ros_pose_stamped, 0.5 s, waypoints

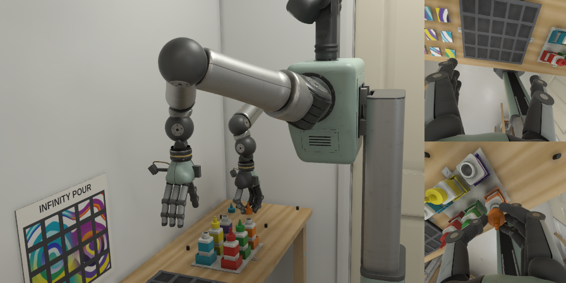R 364 -193 973, -1 0 -100, -53 -85 0, 27, tips 0 -21 144, 23 16 145, 0 23 147, -23 15 145. L 392 275 1125, 0 0 -100, 0 -100 0, 126, tips 0 76 145, 23 -74 147, 0 -74 147, -23 -74 147. Base. Camera -159 1394 1575, 37 -91 -20, -93 -37 -4
right_pose: {position: {x: 0.3642, y: -0.1935, z: 0.9732}, orientation: {x: -0.962, y: 0.273, z: 0.004, w: 0.001}}
right_gripper: {position: 0.0270}
right_thumb: {thumb_x: 0.0000, thumb_y: -0.0213, thumb_z: 0.1444}
right_index: {index_x: 0.0230, index_y: 0.0157, index_z: 0.1448}
right_middle: {middle_x: 0.0000, middle_y: 0.0234, middle_z: 0.1471}
right_ring: {ring_x: -0.0230, ring_y: 0.0151, ring_z: 0.1450}
left_pose: {position: {x: 0.3922, y: 0.2746, z: 1.1251}, orientation: {x: -1.000, y: 0.000, z: 0.001, w: 0.000}}
left_gripper: {position: 0.1261}
left_thumb: {thumb_x: 0.0000, thumb_y: 0.0757, thumb_z: 0.1449}
left_index: {index_x: 0.0230, index_y: -0.0741, index_z: 0.1465}
left_middle: {middle_x: 0.0000, middle_y: -0.0741, middle_z: 0.1465}
left_ring: {ring_x: -0.0230, ring_y: -0.0741, ring_z: 0.1465}
base: {forward: 0.0000, left: 0.0000, turn_left: 0.000}

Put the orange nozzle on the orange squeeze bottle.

right_pose: {position: {x: 0.3631, y: -0.1934, z: 0.9528}, orientation: {x: -0.962, y: 0.273, z: 0.005, w: 0.000}}
right_gripper: {position: 0.0125}
right_thumb: {thumb_x: 0.0000, thumb_y: -0.0144, thumb_z: 0.1424}
right_index: {index_x: 0.0230, index_y: 0.0156, index_z: 0.1448}
right_middle: {middle_x: 0.0000, middle_y: 0.0140, middle_z: 0.1450}
right_ring: {ring_x: -0.0230, ring_y: 0.0152, ring_z: 0.1449}
left_pose: {position: {x: 0.3922, y: 0.2746, z: 1.1250}, orientation: {x: -1.000, y: 0.000, z: 0.001, w: 0.001}}
base: {forward: 0.0002, left: 0.0001, turn_left: 0.000}
